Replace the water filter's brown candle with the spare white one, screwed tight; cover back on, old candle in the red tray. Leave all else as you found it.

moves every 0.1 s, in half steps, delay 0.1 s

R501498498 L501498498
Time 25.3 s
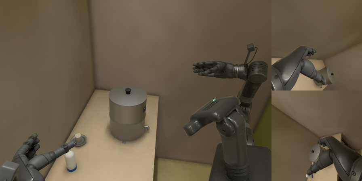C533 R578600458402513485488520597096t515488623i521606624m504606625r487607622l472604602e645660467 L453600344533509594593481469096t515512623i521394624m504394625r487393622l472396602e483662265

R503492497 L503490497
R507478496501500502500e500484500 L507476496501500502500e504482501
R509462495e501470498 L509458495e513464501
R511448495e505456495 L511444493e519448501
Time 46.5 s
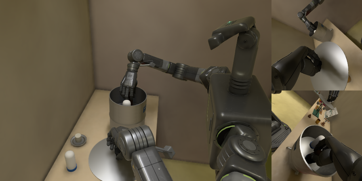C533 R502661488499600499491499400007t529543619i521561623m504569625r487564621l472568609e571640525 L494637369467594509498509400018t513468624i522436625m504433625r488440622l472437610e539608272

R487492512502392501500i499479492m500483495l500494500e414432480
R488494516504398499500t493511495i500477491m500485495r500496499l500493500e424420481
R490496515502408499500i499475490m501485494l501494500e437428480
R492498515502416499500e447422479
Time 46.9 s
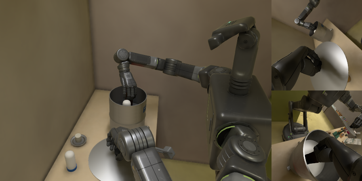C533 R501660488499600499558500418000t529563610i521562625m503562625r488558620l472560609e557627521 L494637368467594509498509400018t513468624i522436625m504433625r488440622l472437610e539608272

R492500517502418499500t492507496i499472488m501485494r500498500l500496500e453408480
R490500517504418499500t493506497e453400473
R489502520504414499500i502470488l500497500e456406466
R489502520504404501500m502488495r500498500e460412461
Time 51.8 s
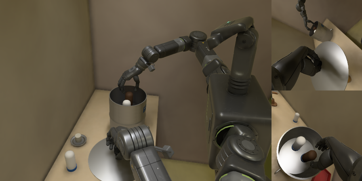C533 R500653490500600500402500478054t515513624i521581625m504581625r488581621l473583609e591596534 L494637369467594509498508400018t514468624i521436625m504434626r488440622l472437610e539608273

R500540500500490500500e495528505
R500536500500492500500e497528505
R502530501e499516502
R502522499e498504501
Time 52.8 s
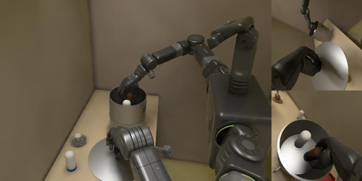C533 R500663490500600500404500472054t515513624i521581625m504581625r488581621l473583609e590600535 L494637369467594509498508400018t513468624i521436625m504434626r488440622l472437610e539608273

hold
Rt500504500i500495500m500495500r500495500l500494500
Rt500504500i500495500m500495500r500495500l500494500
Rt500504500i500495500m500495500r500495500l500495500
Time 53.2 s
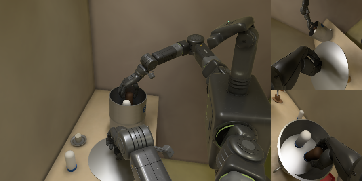C533 R500662490500600500404500472043t515517624i521575625m504574625r488575621l473575609e590600535 L494637369467594509498508400018t515468624i521436625m504434626r488440622l472437610e539608273

Rt500504500i500501500m500495500r500496500l500495500
Rt500504500i500501500m500501500r500496500l500495500
Rt501508499i500495499m500498499r500496500l500498500
Rt502525493i499485497m500492497
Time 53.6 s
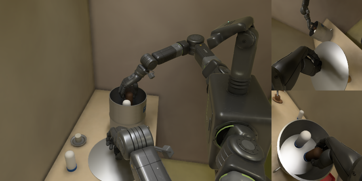C533 R500662490500600500404500472039t515521625i521575625m504573625r488569621l472569609e590600534 L494637369467594509498508400018t515468624i521436625m504434626r488440622l472437610e539608273

Rt504540484i499477494m500486496
R500498500498492501500t505543481i499475493m501485496
R499496498498478501500t505543481i499473492m501484495r500499500l500499500 Lt501489497
R499496498501468502500r500498500l500498500
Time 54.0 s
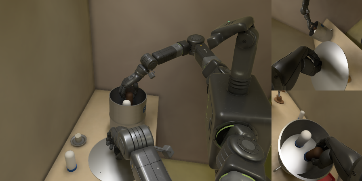C533 R500663490500600499406499466034t516524624i521574625m504572625r488568621l472570609e591601535 L494637369467594509498508400018t514468624i521436625m504434626r488440622l472437610e539608273

R499498496501466502500
R499496496500472500500i500472492
R501496496500484500500
R500496494500492500500t497542481i500471491
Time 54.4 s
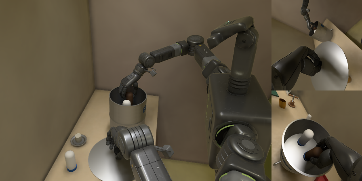C533 R500663490499600500413499451033t522524624i520574625m503570625r488566621l472568609e590601535 L494637369467594509498508400018t514468624i521436625m504434626r488440622l472437610e539608273

hold
Rt495542481
hold
R502498491t494542480
R504498491
R505498488t493543480
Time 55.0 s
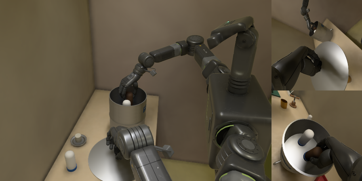C533 R500663490499600500413499451033t521524624i519574625m502570625r488566621l472568609e590601535 L494637369467594509498508400018t514468624i521436625m504434626r488440622l472437610e539608273

R505498488
R505498488
Rt496542481
hold
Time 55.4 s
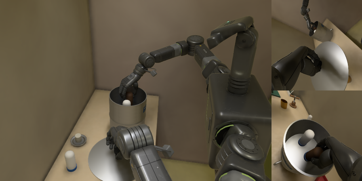C533 R500663490499600500413499451034t515524624i519574625m502572625r488566621l472568609e590601535 L494637369467594509498508400018t514468624i521436625m504434626r488440622l472437610e539608273

hold
hold
R502498493500480500500
R502498493500462500500
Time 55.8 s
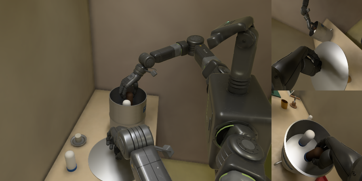C533 R500663489499600500413499450034t511524624i520573625m503572626r488566621l472568609e590602535 L494637369467594509498508400018t514468624i521436625m504434626r488440622l472437610e539608273

R503498495502438499500i500473492m502482494
R501496498502420499500t508542482i500475492e459530494
R502496499502404499500
R502498501500394500500t512543482
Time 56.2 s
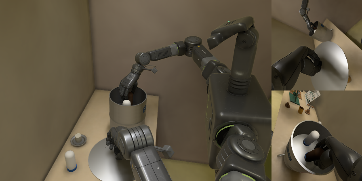C533 R500663489499600500444499417034t505523623i522571625m504573626r488566621l472568609e583606534 L494637369467594509498508400018t514468624i521436625m504434626r488440622l472437610e539608273

R502496499500396500500
R504496499500422500500t513543482
R503496497502452499500
Rt513544481m500483494
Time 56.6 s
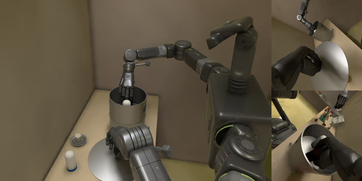C533 R500663490499600499502499400034t507523623i522571625m504572626r488566621l472568609e570608530 L493637369467594509498508400018t514468624i521436625m504434626r488440622l472437610e539608273

hold
Rt513544480
Lt500490497m500503498
R505498497502498499500t514544480
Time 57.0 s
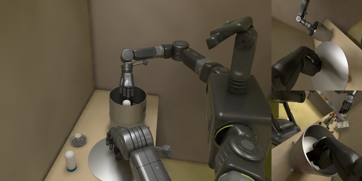C533 R500662490500600499508499400034t508523624i522571625m504572626r488566621l472568609e569608529 L493637369467594509498508400018t514468624i521436625m504434625r488440622l472437610e539608272

R505498497502484499500
R506498498502468499500t515545480
R506498498502440499500
R506498500502414499500e432500463
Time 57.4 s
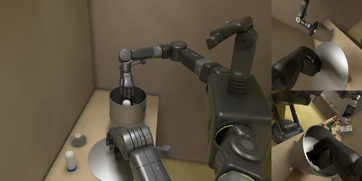C533 R500662490499600499529500404034t514522624i522572625m503571625r488566621l472568609e564608527 L493637369467594509498508400018t513468624i521436625m504434625r488440622l472437610e539608272

R507498502502398499500
R507498504502396499500e434492454
R505498505502398499500i498475492m501487495
R505498505502396499500e448462454 Lt502489497i499509497
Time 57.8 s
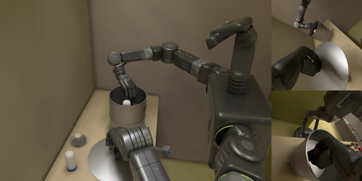C533 R499662490499600499584500445034t517522624i521572625m503570625r488566621l472568609e550607518 L493637369467594509498509400018t513468624i521436625m504434625r488440622l472437610e539607272

R503498505502396499500e455454456
R502498508504400501500t504545479e467446461
R502498508504418501500e481462474
R502498508504442501500e490476484
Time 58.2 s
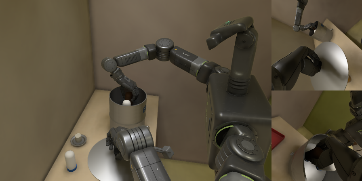C533 R499662489499600499600501509034t519522624i520573625m503570625r488566621l472568609e544598511 L493637369467594509498509400018t513468624i521436625m504434625r488440622l472437610e539608272

R502498508502468499500t502544480i500473491m502487495e496490493
hold
hold
hold
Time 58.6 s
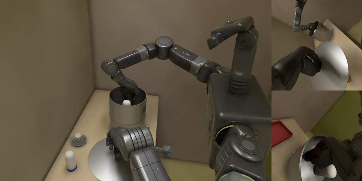C533 R499662489500600499597500524034t518523624i520573625m503570625r488566621l472568609e543597510 L493637369467594509498509400018t513468624i521436625m504434625r488440622l472437610e539607273

R502496508t501537486i500478494m501489496
Rt500515497i500491499m501496499
Rt500499500i500501500m500501500
R503496505t501499500r500502500l500502500
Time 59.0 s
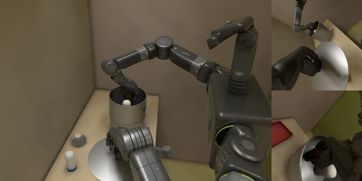C533 R499662489501600499597500524037t517521624i520574626m503571626r488566621l472568609e543597510 L493637369467594509498509400018t513468624i521436625m504434625r488440622l472437610e539607272

R503496505503506503500t501499500i500502500m500501500r500503500l500503500
R503498503502514501500t501499500i500502500m500502500r500503500l500503500
R503498503501526502500t501496499i500505500m500505500r500506500l500506500
R503500503500540500500t499491499i500508499m501509499r500511500l500511500 Lt503489497
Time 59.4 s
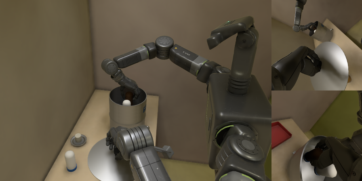C533 R500662490500600500599500515043t518518624i520577626m503574626r488570621l472572609e544598510 L493637369467594509498509400018t513468624i521436625m504434625r488440622l472437610e539607273

R503498503500570500500t498494500i501505500m501506500l500510500e514508515
R504498501500598500500t498498500i501501500m501502500
R504498501500614500500t499502500i501497500e542510538
R504498499498616501500t499502500
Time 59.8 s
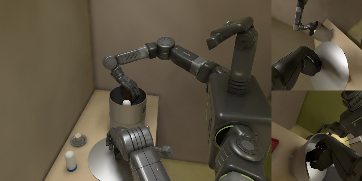C533 R500662490500600500589500455053t516513624i521581625m504580625r488579621l472582609e548600515 L493637369467594509498509400018t514468624i521436625m504434625r488440622l472437610e539608273

R504498499498616501500e568504552
R506498498498616501500
R503496497500616500500e589498553
R503498497500616500500
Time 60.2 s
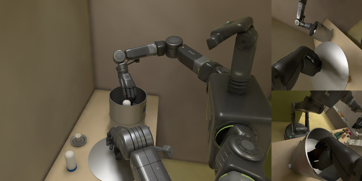C533 R500662490500600500529500404051t515514624i521579625m504580625r488579621l473582609e563601526 L494637369467594509498508400018t514468624i521436625m504434625r488440622l472437610e539608272

R503498497500618500500e601494543
R503498497499616502500
R501498498499604502500
R501498498501592502500e564488514 Le498500501
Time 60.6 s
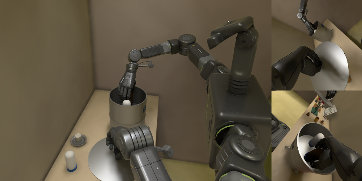C533 R500662489500600500453500412051t515514624i521579625m504580625r488579621l472582609e582600533 L494637369467594509498508400018t514468624i521436625m504434625r488440622l472437610e539608273

R499498498500584500500
R499498496500578500500
R501498498500572500500
R501498498500570500500e516502504
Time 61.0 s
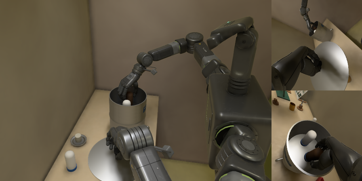C533 R500662489500600500414500450051t515514624i521579625m504580625r488579621l472582609e589597534 L494637369467594509498508400018t514468624i521436625m504434625r488440622l472437610e539608273

R499496498498560501500e505522505
R500498500498548501500
R500498500501528502500
hold
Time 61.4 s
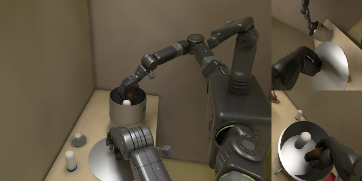C533 R500662489499600500402499481051t515514624i521579625m504580625r488579621l472582609e590599534 L494637369467594509498508400018t514468624i521436625m504434625r488440622l472437610e539607273

R500498500500502500500
hold
hold
R502498499500508500500t500505500i500495500m500495500r500495500l500495500
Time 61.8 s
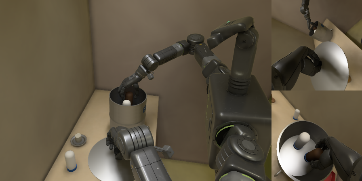C533 R500662489499600500402499482051t515514624i521579625m504580625r488579621l472582609e590599534 L494637369467594509498508400018t514468624i521436625m504434625r488440622l472437610e539607273

R502498499500516500500
R502498499500516500500t500505500i500495500m500495500l500495500
R500498500500510500500t500504500i500495500m500495500r500496500l500495500
Rt500503500i500495500m500498500r500496500l500495500 Lt501489497m501502500
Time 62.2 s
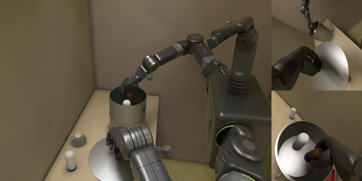C533 R500662489499600499400499491040t515519624i521574625m504574626r488574621l473575609e589599534 L494637369467594509498508400018t514468624i521436625m504434625r488440622l472437610e539607273

R502498499500494500500t500503500i500501500m500500499r500496500l500495500
R504498499500480500500t500508499i500496499m500497499r500495500l500496500
R504498501500464500500t502526493i499486497m500492498
R502498501500446500500t504540484i499477493m500486496
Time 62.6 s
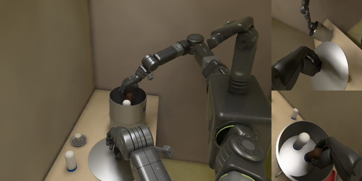C533 R500662489500600500402500479036t516522624i521572625m504574625r488568621l473570609e590600534 L494637369467594509498508400018t514468624i521436625m505434626r488440622l472437610e539607273

R502498501500432500500t504542481i499475492m501485495
R502498501501424502500t503542481i499473491m501483495r500499500l500499500e490526503 Le501500502
R502498499501418502500r500498500l500498500e479540499
R502498501500412500500
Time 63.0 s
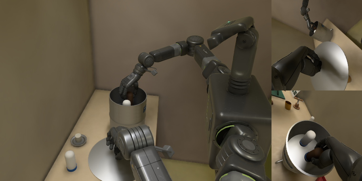C533 R501662489499600500424500435034t517524624i521572625m503574625r488566621l473569609e589604535 L494637369467594509498508400018t514468624i521436625m505434626r488440622l472437610e539607273

R502498501500404500500
R502498499500398500500
R502498499501392502500
R502498499501390502500
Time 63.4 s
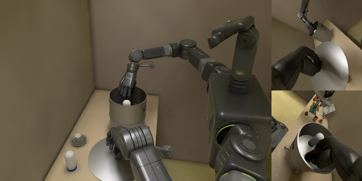C533 R501662490499600499483499401034t517524624i521572625m503573625r488565621l473568609e576607532 L494637369467594509498508400018t514468624i521436625m505434626r488440622l472437610e539607272

R502498499502392499500
R502498499502392499500e407492455
R502498499502392499500
R502498499502390499500t501542481e422484449
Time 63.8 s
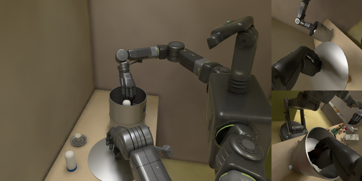C533 R500662490499600499554500416034t517524624i521571625m503573625r488565621l473568609e558607524 L493637369467594508498508400018t514468624i521436625m505434626r488440622l472437610e539607273

R502498499502390499500
R502498499502392501500e446476454
R501498498502390501500e450460453
R501498498504394501500e464452460
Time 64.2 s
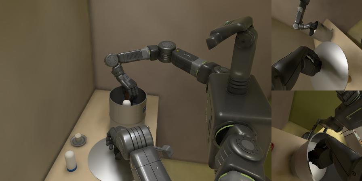C533 R500662491499600498597501475034t517523624i521571625m503573625r488565621l473568609e547603515 L493637369467594509498508400018t514468624i521436625m505434626r488440622l472437610e539607272

R502498499504412499500
R504498499502438499500e487478483 Lt503489497m499503498
R504498499502464499500
hold
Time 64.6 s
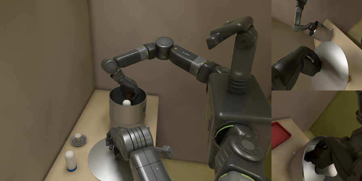C533 R499662491500600499598501521034t517523624i521571625m504573625r488565621l473568609e544597510 L493637369467594509498509400018t514468624i521436625m504434625r488440622l472437610e539607272

hold
R506498500
hold
Rt499528491i499484496m501490497
R506496500t500505499i500497500m500498500
Rt500499500i500501500m500501500r500501500l500501500
R504498499t500499500i500502500m500502500r500502500l500502500 Lt501489497
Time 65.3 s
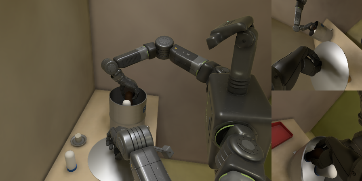C533 R499662491500600499597500522036t517521624i521572625m504573626r488565621l473568609e544597510 L493637369467594509498509400018t514468624i521436625m504434625r488440622l472437610e539607272

Ri500502500m500503500r500503500l500503500
R502498499502506501500t499500499i500503500m500503500r500503500l500503500
R502498501501516502500t498493499i500507500m500507500r500510500l500510500
R504498501500530500500t498491500i500507500r500511500l500510500
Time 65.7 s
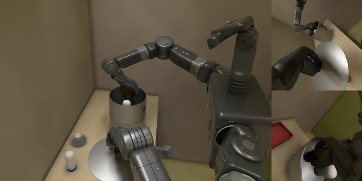C533 R499662490500600500598500520042t517519624i521575625m504576626r488569621l473572609e544597511 L493637369467594509498509400018t514468624i521436625m504434625r488440622l472437610e539607272

R505500503500548500500t498494500i500504500m500503500r500509500l500508500
R504500501500580500500t499499501i499500500m500499500e515508517
R504498501500604500500t499502500i500499500
R504496501500614500500e542506538
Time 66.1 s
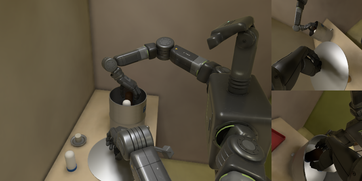C533 R500662490500600500597500477053t515512624i521580625m504580626r488580621l473582609e547599514 L493637369467594509498509400018t514468624i521436625m504434625r488440622l472437610e539607272

R504498501498616501500
R504498501498618501500e575504554
R504498499498616501500
R503496497500616500500e593496552
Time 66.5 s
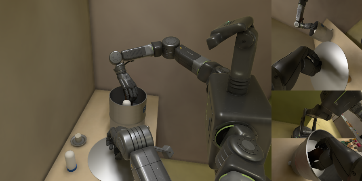C533 R500662490500600500551500414051t515514624i521579625m504580626r488580621l473582609e560601524 L494637369467594509498509400018t514468624i521436625m504434625r488440622l472437610e539607272

R503498497500616500500
R503498497500618500500e605494542
R503498497499612502500
R501496498499602502500
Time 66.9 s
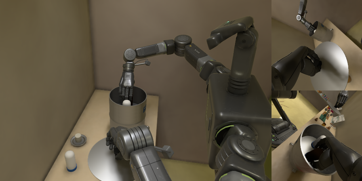C533 R500662490501600500472500404051t515514624i521579625m504580626r488580621l473582609e579600532 L494637369467594509498508400018t514468624i521436625m504434625r488440622l472437610e539607272

R501498498501590502500e561490510
R501498498500582500500
R501498496500578500500
R501500496498574501500
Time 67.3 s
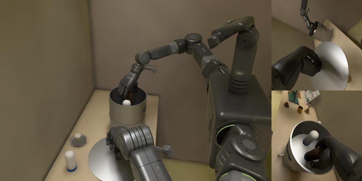C533 R500662490500600500421500438051t515514624i521579625m504580626r488580621l473582609e589598534 L494637369467594509498509400018t514468624i521436625m504434625r488440622l472437610e539607272

R499496498498568501500e511508503
R498496501498558501500
R498498501500540500500
R500496500501520502500
